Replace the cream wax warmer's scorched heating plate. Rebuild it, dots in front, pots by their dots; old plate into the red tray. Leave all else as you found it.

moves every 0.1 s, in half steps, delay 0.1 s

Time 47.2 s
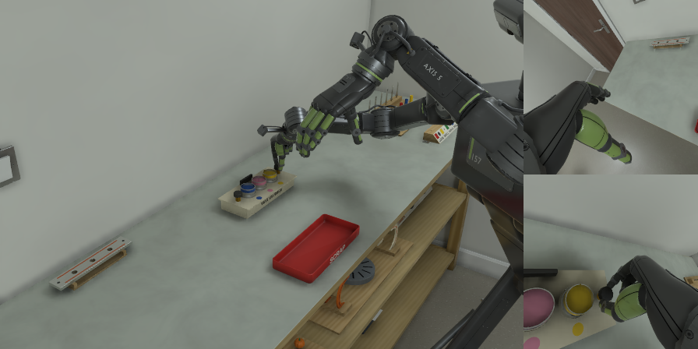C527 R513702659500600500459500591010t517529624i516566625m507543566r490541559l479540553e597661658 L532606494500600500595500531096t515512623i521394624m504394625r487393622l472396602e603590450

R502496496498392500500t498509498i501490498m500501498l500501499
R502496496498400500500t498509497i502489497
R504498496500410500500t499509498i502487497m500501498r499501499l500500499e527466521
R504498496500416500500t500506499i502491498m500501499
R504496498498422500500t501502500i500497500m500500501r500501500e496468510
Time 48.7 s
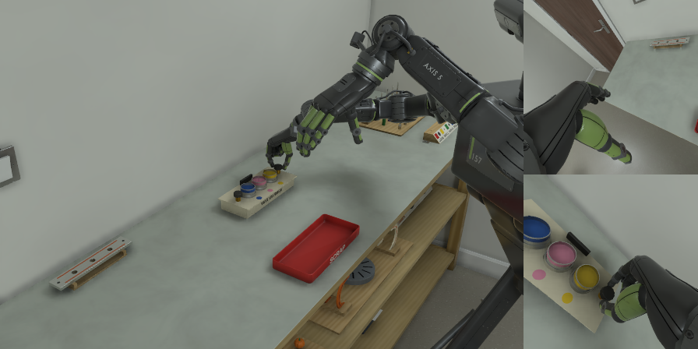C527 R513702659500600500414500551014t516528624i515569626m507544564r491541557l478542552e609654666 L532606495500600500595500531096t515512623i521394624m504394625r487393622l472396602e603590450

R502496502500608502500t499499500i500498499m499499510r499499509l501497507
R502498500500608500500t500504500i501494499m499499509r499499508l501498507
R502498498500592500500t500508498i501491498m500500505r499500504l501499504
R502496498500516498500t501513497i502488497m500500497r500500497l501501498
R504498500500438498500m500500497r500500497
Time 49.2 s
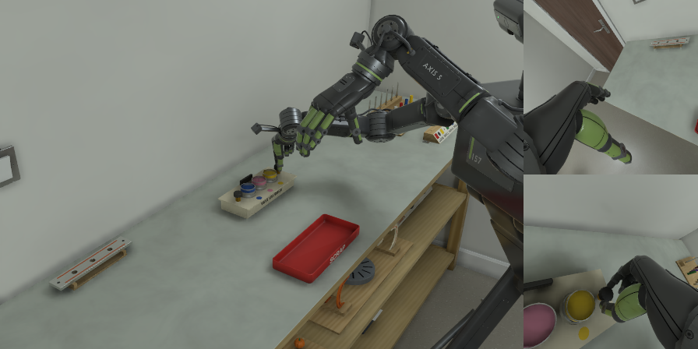C527 R512702659499600500492500600011t514528624i515566625m506543572r490540565l479539558e590664651 L532606494500600500595500531096t515512623i521394624m504394625r487393622l472396602e603590450

R506498500500400500500i502488497m500500497r500500497
R504496498500392500500i501489497m500500497r500500497l500500498
R502496496500392498500m500500497l500500498
R502496494500394498500m500500497r500501497l500500498
R502496494498402500500e541464527
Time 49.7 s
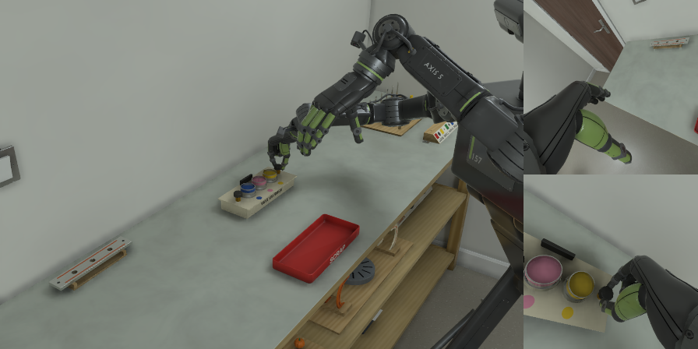C527 R513702660500600500423500564009t516530624i515566625m506543567r490540560l479540554e606655665 L532606495500600500595500531096t515512623i521394624m504394625r487393622l472396602e603590450

R504496496498412500500i502488497m500501497r500501498l500501498
R504496496498418500500t500505499i501493499m500500499r500500499l500500499e508464514
R504496496498422500500t501500500i500499500m500500501r500499501l500500501
R504496498500424500500t501498500i500502500
R504496498500464502500
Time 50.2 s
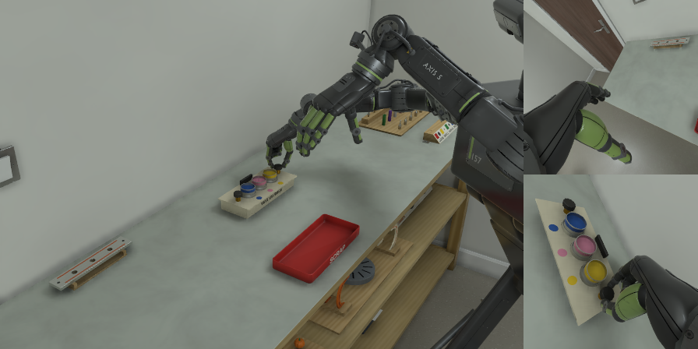C527 R513701660501600500401501487010t514530624i515567625m506544564r490541558l478540552e611645670 L532606495500600500595500531096t515512623i521394624m504394625r487393622l472396602e603590450

R502496498498524502500t501499500e510512498
R504498500498564502500i500499500e518540491
R502496500500578502500e510542486
R502496500500584502500
R500496500500588502500
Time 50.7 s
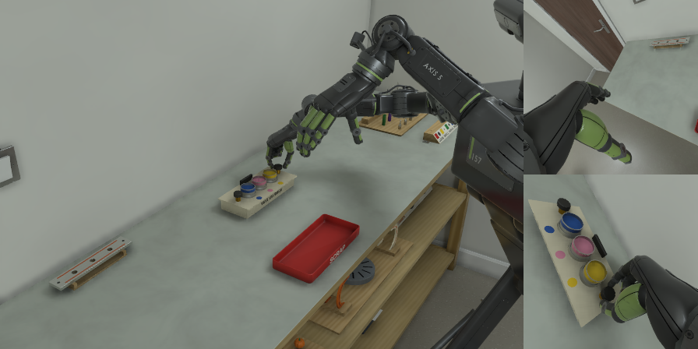C527 R513702659500600500400500507013t515528624i515569625m506544566r490540559l478540554e613651668 L532606494500600500595500531096t515512623i521394624m504394625r487393622l472396602e603590450

R500498500500598502500i500497499
R502498502502604502500
R504496502502606502500
R504496502500608500500m500500508r500500507l501499506
R502496500500608500500t500505499i501495499m500500507r500500506l501499505
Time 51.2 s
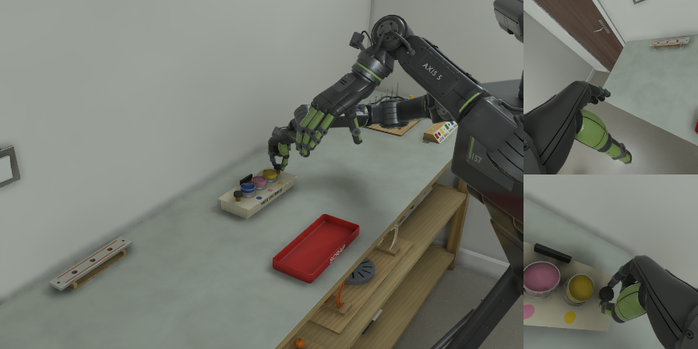C527 R513702659500600500445500584012t515528624i515567625m506544566r490540559l478540554e601658661 L532606495500600500595500531096t515512623i521394624m504394625r487393622l472396602e603590450

R502498496500572500500t501510498i502491498m500500502r500501501l501500501
R502498498500490500500t502512497i502490498m500500497r500500497
R504498502500422498500i502489497r500500497
R506498500500396498500m500500497r500500497l500500498
R504498498500392500500m500500497l500500498
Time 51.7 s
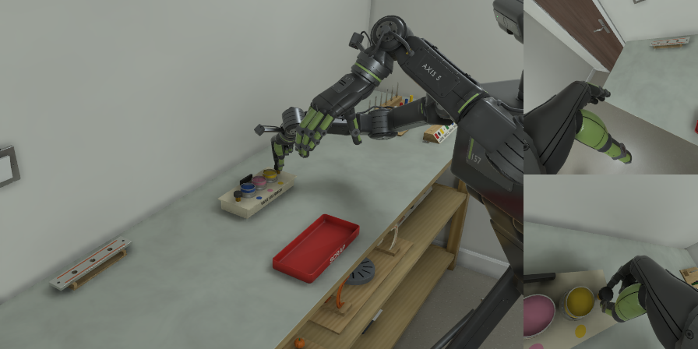C527 R513702659500600500466500594010t515529624i516565625m507543569r490540562l479540556e596661657 L531606494500600500595500531096t515512623i521394624m504394625r487393622l472396602e603590450

R502498496498392500500t499510497m500500497r500500497l500500498
R500496494498396498500m500500497r500501497l500501498
R502496494500406498500e533466523
R504498494500414500500t500508498m500501498l500500498
R504498496498418500500t501503499i500495499m500501500r500499500l500499500e504468512
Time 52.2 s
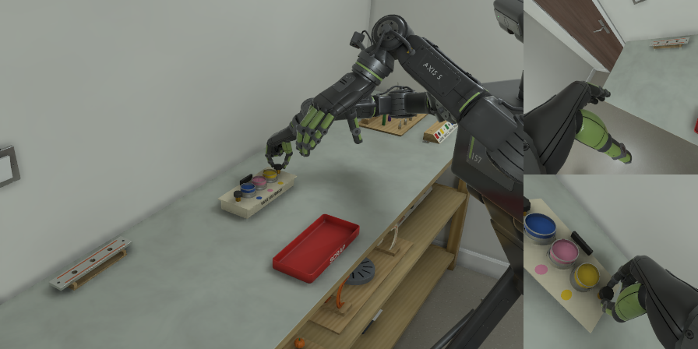C527 R513701660501600501404501527009t514531623i516566625m507543564r490541558l479541553e611649668 L532606495500600500595500531096t515512623i521394624m504394625r487393622l472396602e603590450

R504496498498422500500t502499500i500501500m500500501r500499501l500499501
R504496498498430500500t502499500
R504496498498480502500
R502496498500540502500e514516498
R504496498500570502500e518542491
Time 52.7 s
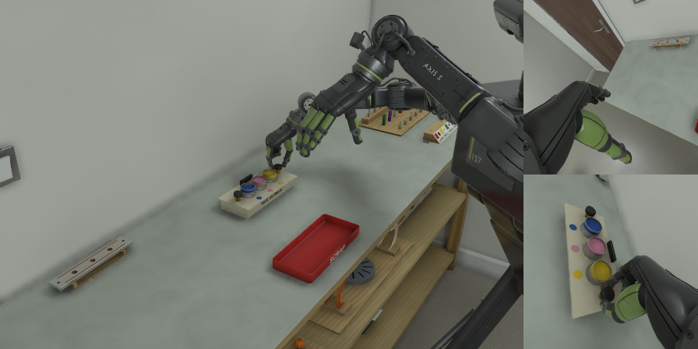C527 R513701660500600500404500471012t515529623i515568625m507544565r490540558l478540553e610645670 L532606494500600500595500531096t515512623i521394624m504394625r487393622l472396602e603590450

R502496500500580502500
R500496500500584502500e490526488
R500496500500592502500i500498500
R502498500500600502500
R502496502502606502500
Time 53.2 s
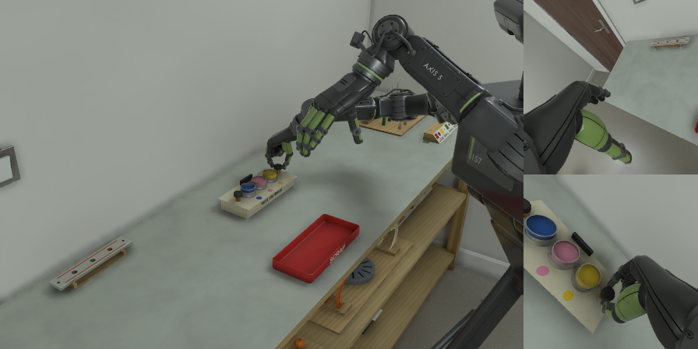C527 R513702659500600499410501544012t515529623i516569625m507544565r490540558l478540553e610653667 L532606495500600500595500531096t515512623i521394624m504394625r487393622l472396602e603590450

R504496502502608502500t500498501i499501500m500500503r500500502l501500502
R504496502500606502500t501500501i500499500m500500509r500500507l501499506
R502498500500604500500t501506499i500494499m500500507r500500505l501500504
R502498496500550498500t502512497i502489497m500501501r499501500l500501500
R502498498500466498500t502512497i501490498m500500497r500500497l501500497
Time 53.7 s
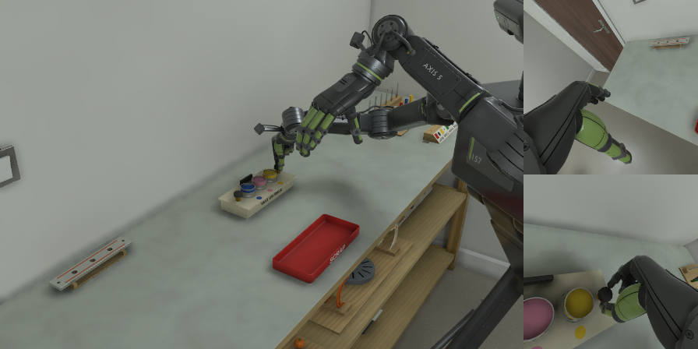C527 R513701659500600500488500599012t514528624i515567625m507543572r491540564l479539558e591663653 L532606495500600500595500531096t515512623i521394624m504394625r487393622l472396602e603590450

R504498502500412500500t502510497i502488497r500500497l501500498
R504496500500394500500m500500497r500500497l500501498
R502498498498390498500t500511497m500500497l500500498
R502498496498392498500m500500497r500501497l500500498
R502496494500400500500m500500497l500501498
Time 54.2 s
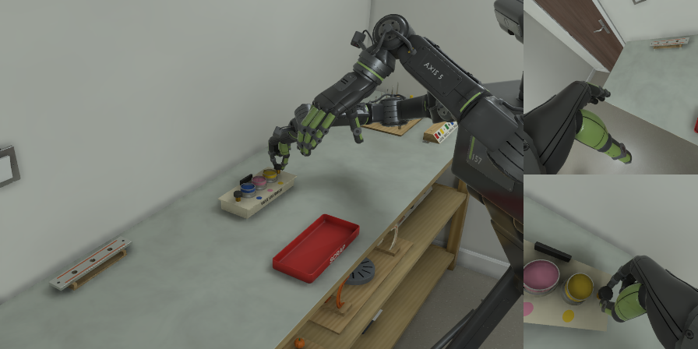C527 R513701660500600500428500569009t516530624i516566625m507544567r490541559l479540554e605654665 L532606495500600500595500531096t515512623i521394624m504394625r487393622l472396602e603590450

R502498494500408500500e531470519
R504498496498414500500t500507498i501491498l500500499e516462516
R504498496498420500500t501502500i500497500m500500501l500499500
R504498498498424500500t501499500i500501500r500500501l500499501
R504496500498434500500t502498500i501501500
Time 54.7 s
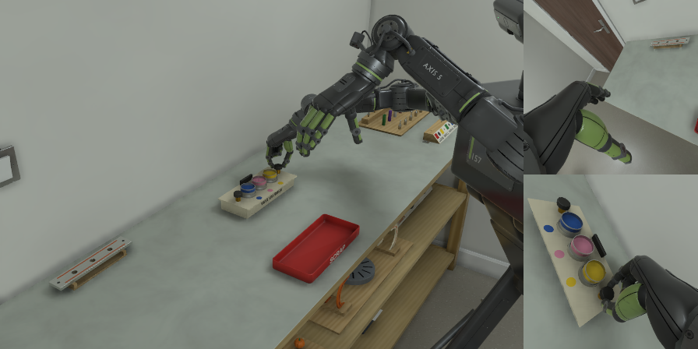C527 R513701660501600501400501492010t513530623i515567625m507544565r490541557l478540552e612645670 L532606495500600500595500531096t515512623i521394624m504394625r487393622l472396602e603590450

R502494500498462502500
hold
Rt500501500i500499500
hold
hold
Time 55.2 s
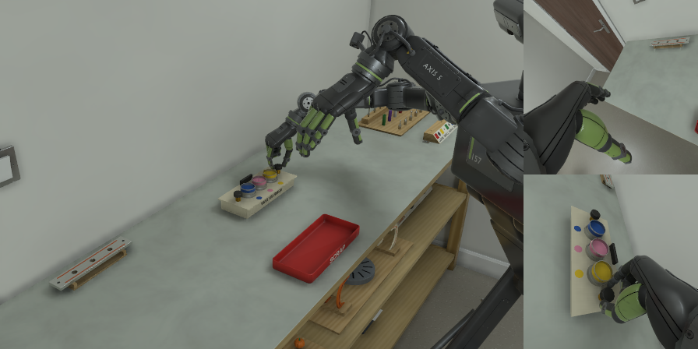C527 R513701660500600499408500462013t515528624i516568625m507544566r491541558l478540553e609645669 L532606494500600500595500531096t515512623i521394624m504394625r487393622l472396602e603590450

R504498498500532500500
R504498498500562500500e522520499
R504498498500576500500e518552487
R502496500502582502500e503552482
R500496500502588502500i500498499
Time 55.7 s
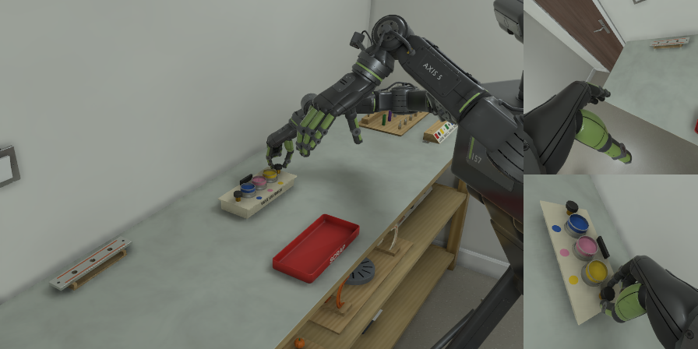C527 R513701659500600499400500498012t515529624i516568625m507544566r491541558l478540553e613650669 L532606494500600500595500531096t515512623i521394624m504394625r487393622l472396602e603590450

R500496500500596502500i500497499
R502498502500602502500
R502498502502606502500e433536458
R504496502502608500500i499501500m499500509r500499507l501499506
R502496500500608500500t501503500i500498500m499500508
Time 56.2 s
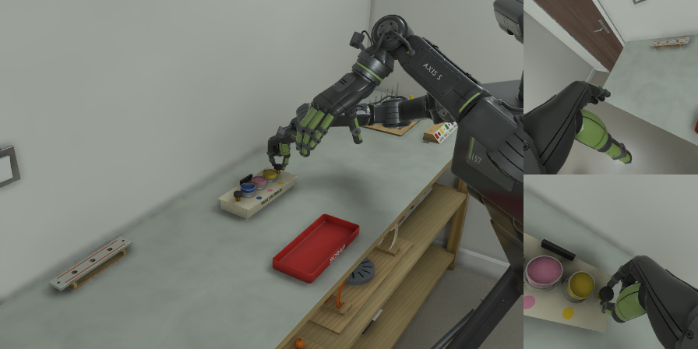C527 R513702660500600500437500578012t515528624i516567625m507544566r491541558l478540553e603658662 L532606495500600500595500531096t515512623i521394624m504394625r487393622l472396602e603590450

R502498498500600502500t502508499i501493499m500500504r499500503l501500503
R502496498500534500500t502512497i502489497m500500497r499500497l500501498
R502496500500450498500m500500497r500500497l501500497
R504496502500404498500t502512497i501488497m500500497r500500497l501500498
R504494500500394500500i501490498m500500497r500500497l501501498
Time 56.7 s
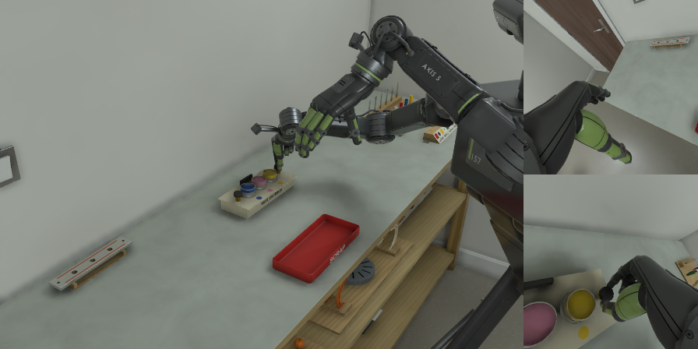C527 R512701659500600500476500597009t514530624i516565624m506543570r490540562l479540556e593664654 L531606494500600500595500531096t515512623i521394624m504394625r487393622l472396602e603590450

R502494498500392500500m500500497l500500498
R502494496500392500500t499511497i501489497m500500497r500501497l500500498
R502494496498400500500i502488497m500500497l500500498e545460531
R502494496498410500500
R502494496500416500500m500501498r500501498l500501498
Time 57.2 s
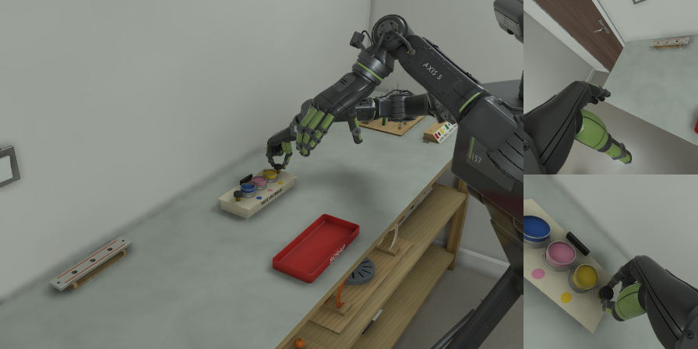C527 R513701660501600500406500534009t515531624i515567625m506543566r490541558l479540553e611652667 L532606495500600500595500531096t515512623i521394624m504394625r487393622l472396602e603590450

R504492498500420500500
R504492498498422500500
R504492498498442500500t503510497m500501499r499501499l500501499
R504492498498474500500
hold
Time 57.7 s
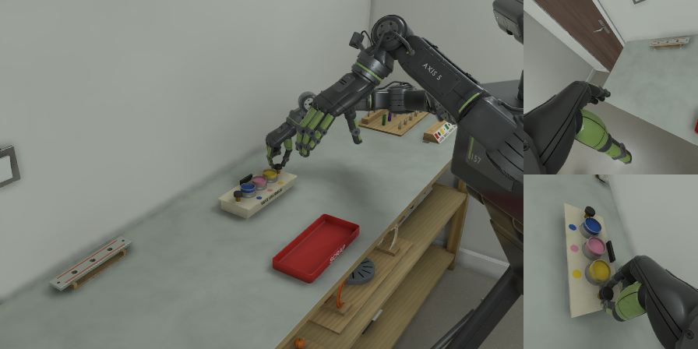C527 R513701660500600500406500465009t514531624i516566625m506545564r490542556l478541551e610647669 L531606495500600500595500531096t515512623i521394624m504394625r487393622l472396602e603590450

R504492496500500500500
R504496498
hold
hold
hold
hold
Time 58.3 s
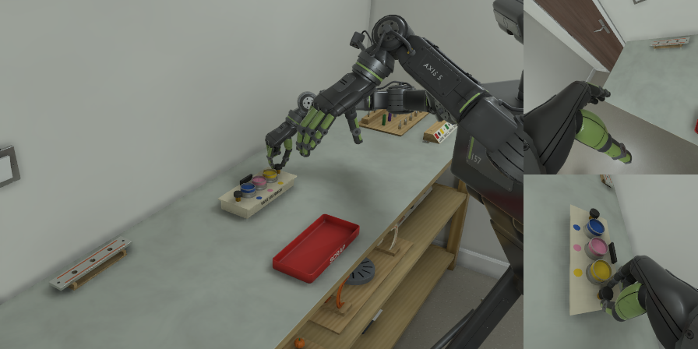C527 R513701660500600500408500462010t515531624i516566625m506545563r490543556l478542551e609647669 L532606495500600500595500531096t515512623i521394624m504394625r487393622l472396602e603590450

R504496498500500500500
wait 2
Rt500510497i501489497
Rt501506498i501493498
R504494496500502500500t500502500i500498500
R506492496500514500500t500499500i500502500
R506494494498546500500t500497500i500503500e516522496
R504496496500572500500e518538491
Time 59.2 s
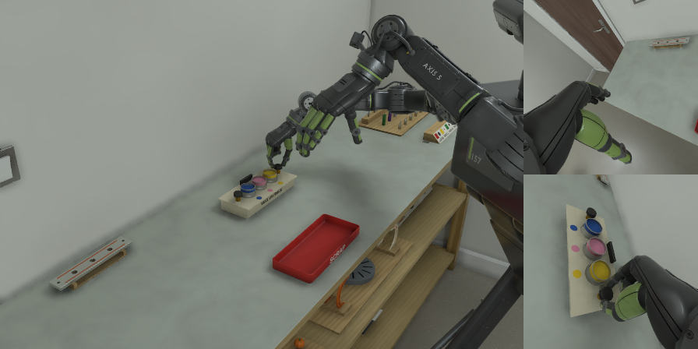C527 R513701660500600500405500470012t514529624i515568626m506545563r490543556l478542551e610647669 L532606495500600500595500531096t515512623i521394624m504394625r487393622l472396602e603590450

R502496498500584502500
R500498500500586502500
R500500500500590500500
R500498500500598500500e457524477
R502498500500604502500t500499500m500500501
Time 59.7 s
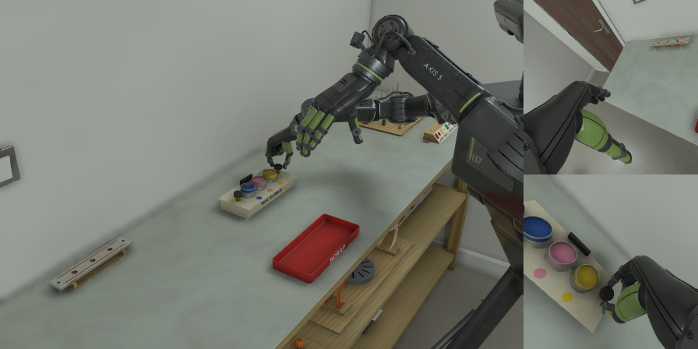C527 R513701659501600500412501548015t514527624i515570625m506545563r490543556l478542551e611655666 L532606495500600500595500531096t515512623i521394624m504394625r487393622l472396602e603590450

R502498500502606502500t501498500i500498500m500499504r500500503l500499503
R502498502502606502500t501502500i500496500m500498511r500498510l501497509
R502498500500606502500i500496500m500499510
R502500498500572500500
R502498498500490498500t501507499i501494499m500501500r501500500l500501500
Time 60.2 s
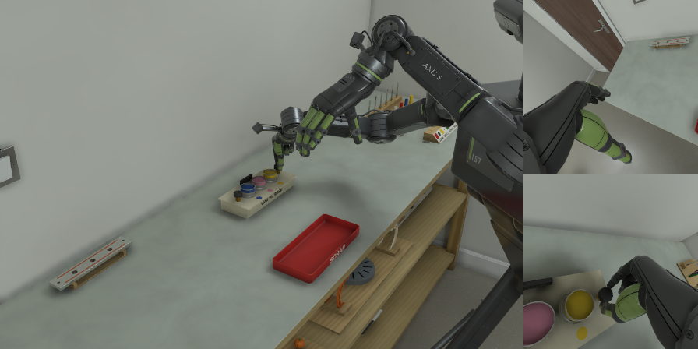C527 R512701659499600500489500599012t515528624i515567625m506543573r490541565l479539559e592665652 L532606494500600500595500531096t515512623i521394624m504394625r487393622l472396602e603590450

R506498500500422498500t501511497i501490497m500500497r500500497l501500497
R508496500500396498500t501511497i501489497l501501497
R506494498500394498500t500513497i501488497m500500497r500500497l501501497
R502496496500392498500t500512497m500500497r500500497
R500496496500396500500m500500497l500500498
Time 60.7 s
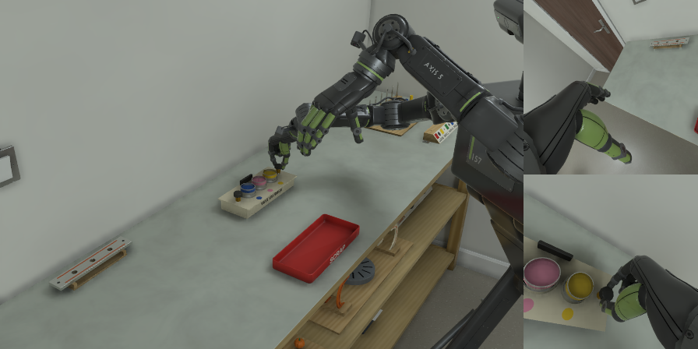C527 R513701660500600500425500567009t516530624i515566625m507544570r490541562l479540556e604658662 L532606495500600500595500531096t515512623i521394624m504394625r487393622l472396602e603590450

R502494498498406500500t500509498i502488497m500500497r500500497l500500498e535460527
R504494498498414500500t500507498i502491497m500500497l500500498
R504494500498420500500t500505499i501492498m500500497r500501497l500501498
R504494502498422500500i501493498m500500497l500501498
R504494502500426500500t501508498i501490498m500501498
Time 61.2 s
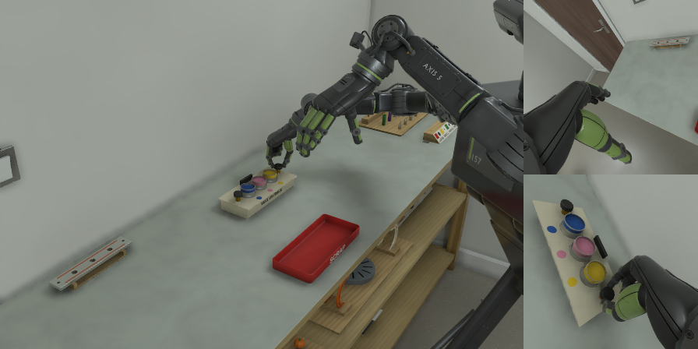C527 R513701660501600500401501489010t514530624i515566625m507544565r490541558l478540553e612649669 L532606495500600500595500531096t515512623i521394624m504394625r487393622l472396602e603590450

R502494502500454502500t502511497i502487497r500501499l500501499
Rm500501499
Rr499501499
R504496498t501510497i501490497r499501499
R504494498t500508498i501492498
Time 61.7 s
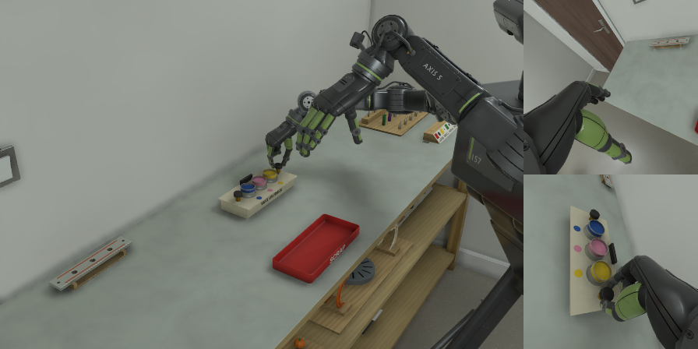C527 R513700660500600500408500462010t515530624i515565625m507545563r490542556l478542551e609647669 L532606495500600500595500531096t515512623i521394624m504394625r487393622l472396602e603590450

R506480502t500507498i501493498r500501500
R508468504500502500500r500500501
R508470506500512500500i501492498m500500501
R508480506500524500500t501509498i501490498
R510488508500530500500t502512497i502488497
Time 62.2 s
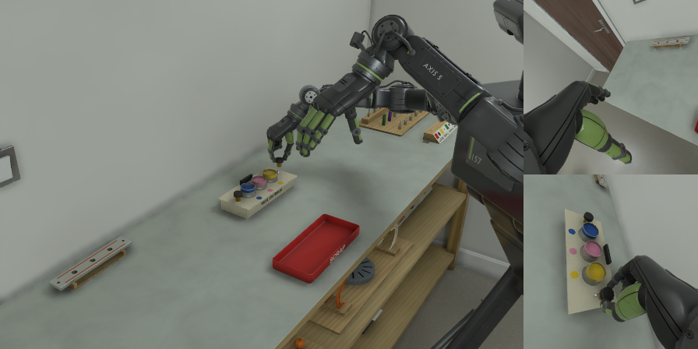C527 R514695661500600500405500468011t514530624i515566625m507545563r490543557l478542551e611647669 L532606495500600500595500531096t515512623i521394624m504394625r487393622l472396602e603590450

R510492508500534502500m500500499r500501499e518502503
R512494508500534500500t501511497i501489497e516500502
R512496510500534500500t501509498i501491498e514504500
R514496514500540500500t501507498i501493498e514508500
R516496516500546500500t501506499i501494499m500500501r500499501
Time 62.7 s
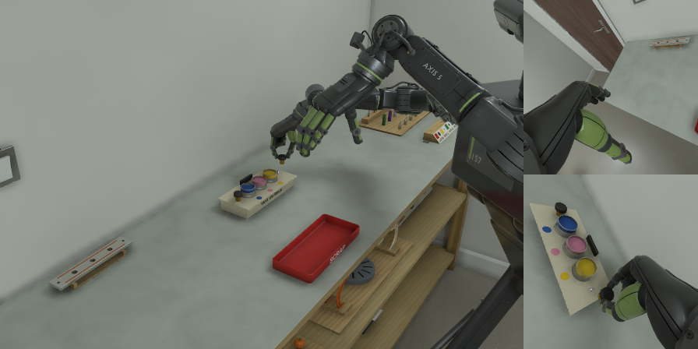C527 R516694664500600500400500500010t515530624i515566625m507545563r490543556l478542551e616648670 L532606495500600500595500531096t515512623i521394624m504394625r487393622l472396602e603590450

R516498516500546500500t500505499i500495499m500499502l501499501
R514496514500540502500m500499503r500499502l501499502
R512498512500536502500t500504499i500496499m500499503r500499502l501499502
R510498510500534500500t501503499m500500503r500499503l500499502
R508500508500534500500i501497499m500500503r500499503l500499502
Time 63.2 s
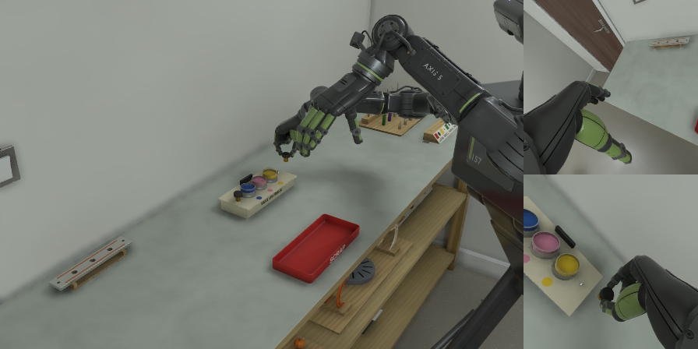C527 R520695669499600500408500539010t514529624i515566626m507544566r490542559l479540553e619651669 L532606495500600500595500531096t515512623i521394624m504394625r487393622l472396602e603590450

R508504506502532500500t501502500m500500503r500499503l500500503
R510520508502524500500t500505499i501495499
R510536508500512500500t500509498i501491498r500501500l501500500e502504498
R508550506t501514496i502487496m500501498r500501498l501501498
R504556502500502500500i502487497m500500497r500500497
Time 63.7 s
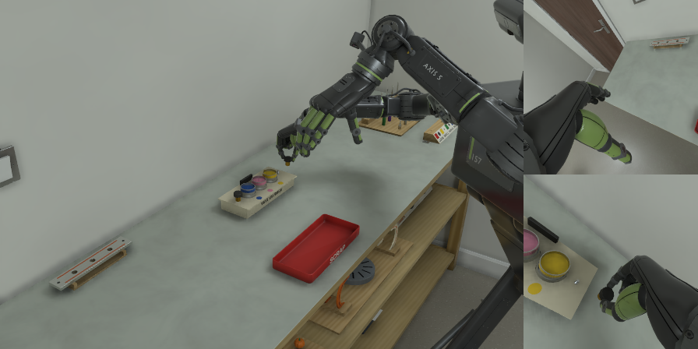C527 R521701671500600500418500557010t514529624i515566625m507544569r490541561l479540556e618653668 L532606495500600500595500531096t515512623i521394624m504394625r487393622l472396602e603590450

R502548500t501512497i501489497r500500497l500501498
R502534498i501489497m500500497l500500498
R504520498t501510497i501490497m500500497r500501497l500500498
R504512500t501507498i501493498m500500498r500501498
R504506500t500502500i500498500m500500501r500500501l500500501
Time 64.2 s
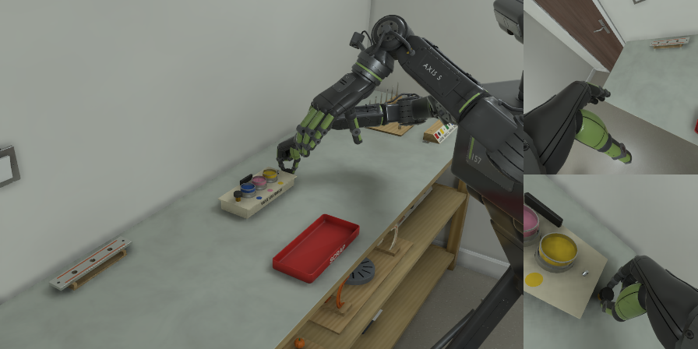C527 R522712671500600500418500558010t515530624i515565625m507544564r490542557l478541552e618656667 L532606495500600500595500531096t515512623i521394624m504394625r487393622l472396602e603590450

R502500498t500499500i500501500m500500502
Rt500497500i500503500
Rt500495500i500505500
Rt500493500i500506500m500500504r500499503l500500502
Rt501495500i500503500m499500506r500499505
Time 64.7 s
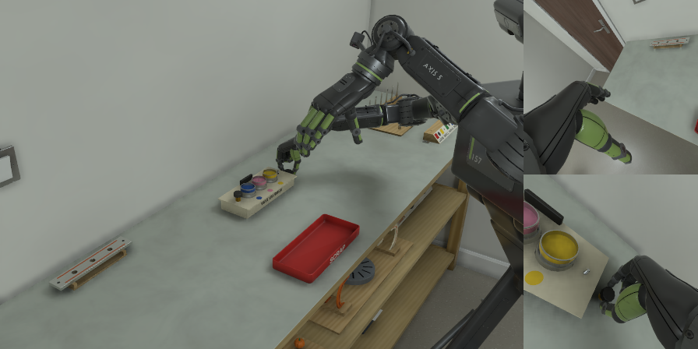C527 R521713671500600500418500558016t514526624i515570625m507544566r490541559l478541553e618657667 L532606495500600500595500531096t515512623i521394624m504394625r487393622l472396602e603590450

Rm499500506l501498503
Rm500500505r500500504l501498503
Rm500500502l501499503
Rm500500502r500500502l500500502
Rl500500502
hold
R502494500
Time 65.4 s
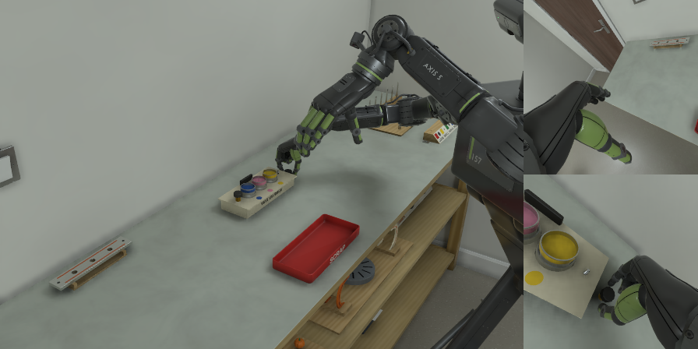C527 R521713671500600500418500558021t515522624i515572625m506543574r490540566l479539559e618657667 L532606495500600500595500531096t515512623i521394624m504394625r487393622l472396602e603590450

R502478498
R502458498
R504442498
R502432496
R494438486500504500500e486472510
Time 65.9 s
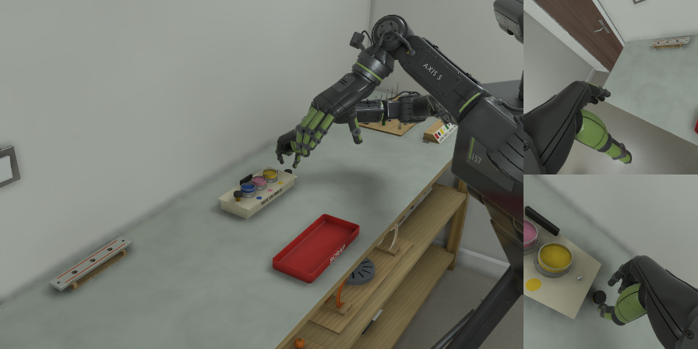C527 R522703671500600500418500558021t515522624i515572625m506543574r490540566l479539559e618655668 L532606495500600500595500531096t515512623i521394624m504394625r487393622l472396602e603590450

R485452474500510500500e468468507
R471474455500518500500
R462492441500524500500
R466498447500526500500
R473496459500524500500
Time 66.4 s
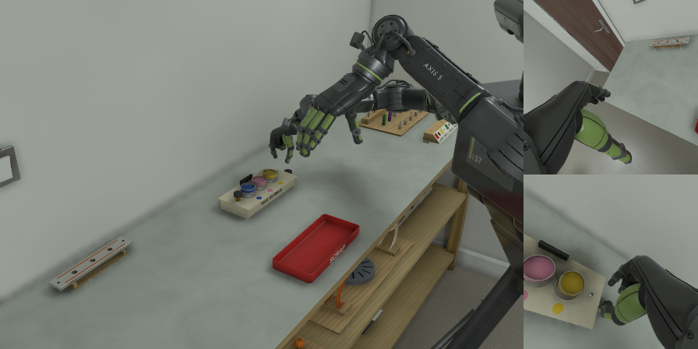C527 R514696661500600500428500569021t515522624i515572625m506543574r490540566l479539559e607646669 L532606494500600500595500531096t515512623i521394624m504394625r487393622l472396602e603590450

R477498463500520500500e453534471
R475500459500518502500e455572455
R464504441500526500500e436588428
R450502423500534500500e413580403
R439500410500538502500e403556391
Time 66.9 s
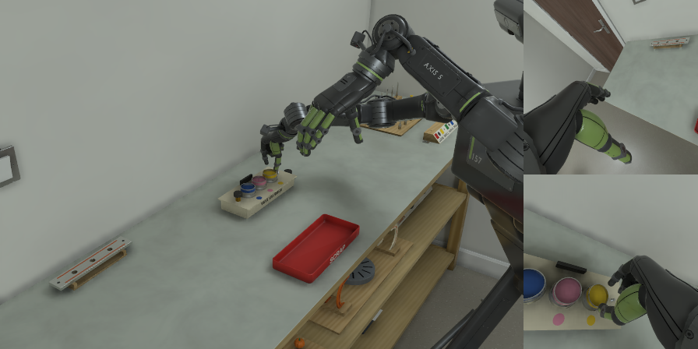C527 R505696648500600500445500584021t515522624i515572625m506543574r490540566l479539559e592655659 L532606495500600500595500531096t515512623i521394624m504394625r487393622l472396602e603590450

R439500408500538502500
R441498412500538502500
R444498416500536502500
R452498427500532500500
R462498441500526500500
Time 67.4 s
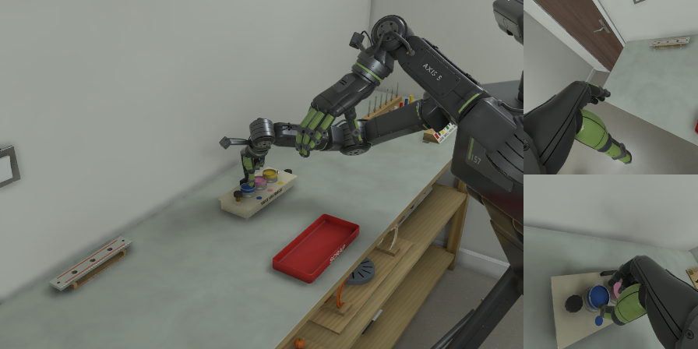C527 R487697623500600500477500597021t515522624i515572625m506543574r490540566l479539559e567663628 L532606494500600500595500531096t515512623i521394624m504394625r487393622l472396602e603590450

R473498457500518502500
R483500469500512502500
R492498484
R500496494500502500500
hold
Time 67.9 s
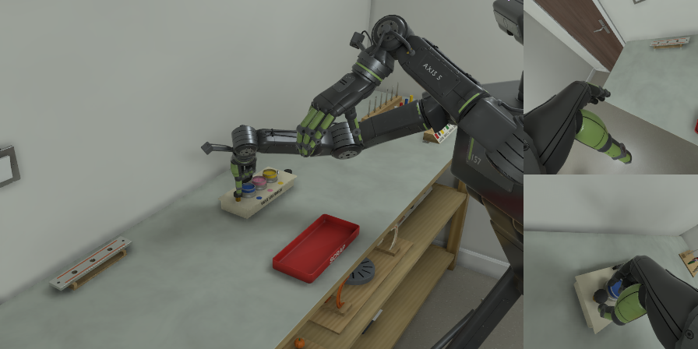C527 R481697614500600500490500600021t515522624i515572625m506543574r490540566l479539559e558657611 L532606494500600500595500531096t515512623i521394624m504394625r487393622l472396602e603590450

hold
R500508498500500502500
R500518498
R502520496
R502518498
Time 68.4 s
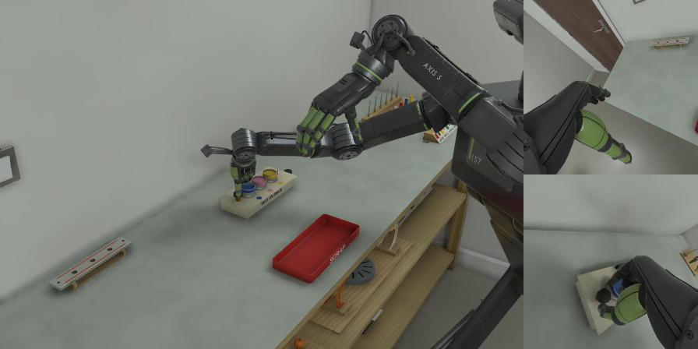C527 R481700614500600500491500600021t515522624i515572625m506543574r490540566l479539559e558658610 L532606495500600500595500531096t515512623i521394624m504394625r487393622l472396602e603590450

hold
R504500500
Rt500505500i500494500
Rt500502500i500498500
Rt500508499i501492499m500500499r500500499l500500499
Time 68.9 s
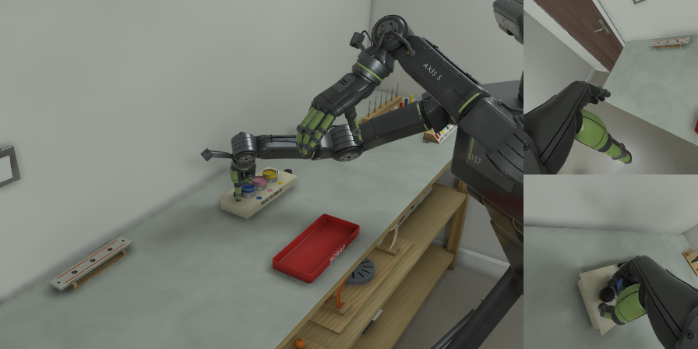C527 R481702614500600500491500600017t515524624i515570626m506543574r490540566l479539559e559658610 L532606495500600500595500531096t515512623i521394624m504394625r487393622l472396602e603590450

Rt500504500i500495500m500500501r499500500l501500500
Rl500500501
Rt500501500i500499500m500500501r500500501l500500501
Rt501507498i501492497m500500498r500500499l500500499
Rt501514496i502486495m500500497r500500497l501500497
Rt501516495i502484495m500500497
Rt501517495i502484495m500500497r500500497l501500497
Rm500500497r500500497
Rm500500497l501500498
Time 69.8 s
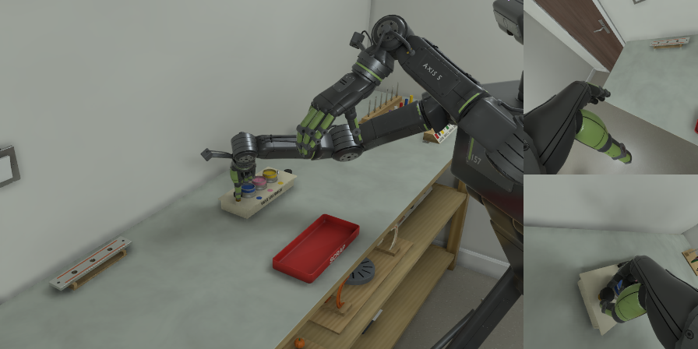C527 R481702614500600500491500600010t515529624i515564625m506543571r490540563l479539557e558658610 L532606495500600500595500531096t515512623i521394624m504394625r487393622l472396602e603590450

Rm500500497r500500497l500500498
R504496498500498500500
R504496498500486500500m500500497r500501497l500500498
R504496498500472500500
R504496498500460500500m500500497r500501498l500501498
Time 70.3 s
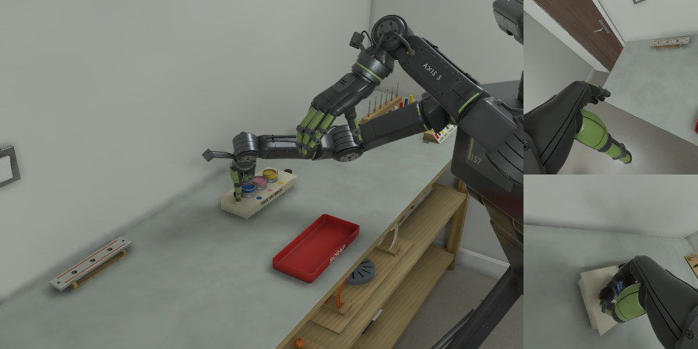C527 R481702614500600500484500599010t516529624i515564625m507543566r490540559l479539553e559659611 L532606495500600500595500531096t515512623i521394624m504394625r487393622l472396602e603590450

R504496500500452500500
R504496500500458500500e521508543
R504496498500470500500t500516495i503483495m500501498r500501499l500501499
R504496498500474500500
R504494498500474500500
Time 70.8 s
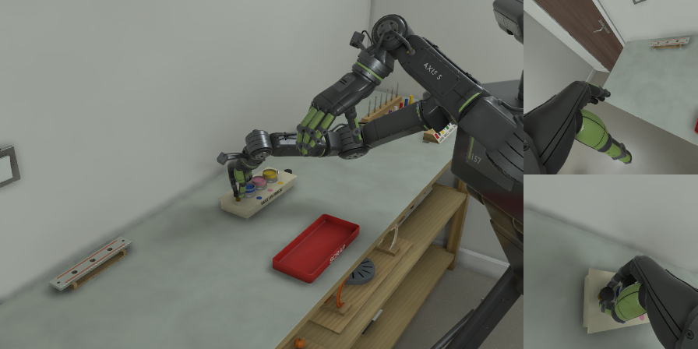C527 R481702614500600500450500587010t516530624i515565625m507544563r490541557l478541552e565663622 L532606495500600500595500531096t515512623i521394624m504394625r487393622l472396602e603590450

R504496500500474500500t499516495m500501500r499501499l500501499
R504496500500472500500
R506494500498452500500
R506494500498430500500
R506494500500420500500
